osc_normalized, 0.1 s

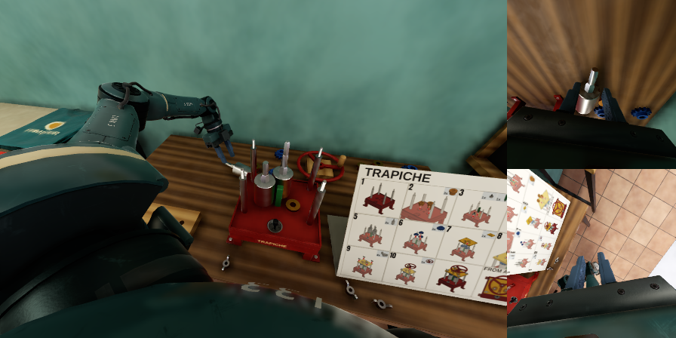R 334 -342 345, 23 -8 -97, -34 -94 0, 24. L 465 525 69, 6 -37 -93, 99 13 1, 40. Base. Head 42 42. Camera 92 55 541, 55 49 -67, 66 -75 0

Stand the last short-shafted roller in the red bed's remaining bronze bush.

[0.000, 0.000, 0.000, 0.000, 0.000, 0.000, 0.57, -0.002, -0.007, -0.062, 0.000, 0.000, 0.000, 0.27, 0.000, 0.000, 0.000, 0.000, 0.000]
